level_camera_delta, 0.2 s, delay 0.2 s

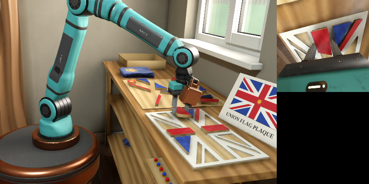R 196 410 1091, -1 100 0, 95 0 31, 46. Camera 1202, 2 30 95, 100 -5 0

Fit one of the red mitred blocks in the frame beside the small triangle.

R500513500500500500490
